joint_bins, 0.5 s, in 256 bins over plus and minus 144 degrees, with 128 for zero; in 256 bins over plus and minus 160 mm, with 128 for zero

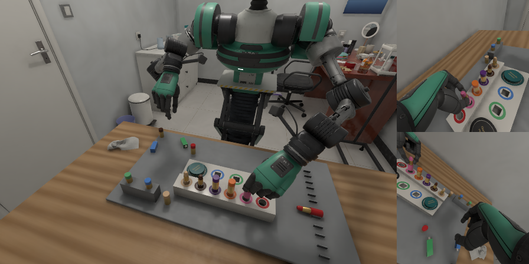R joints 20 48 -14 136 36 -94 40, 428 -219 972, 0 0 -100, 100 1 0, 18, tips 15 24 124, 15 70 125, 6 43 75, -10 40 66, -21 39 59. L joints 53 29 -44 77 68 -63 3, 594 83 891, -17 -30 -94, -87 50 0, 3, tips 16 -34 124, 16 -59 125, 6 -45 63, -10 -43 56, -22 -42 51. Torso joints 275. Base. Camera 928 51 1292, -77 -26 -59, -32 95 0

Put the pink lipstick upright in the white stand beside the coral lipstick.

128 128 128 128 128 128 128 48 128 128 128 128 128 128 128 128 128 128 128 128 128 128 128 127 128 128 129 127 130 128 0 128 128 128 128 128 128 128 128 128 128 128 128 128 128 128 128 128 128 128
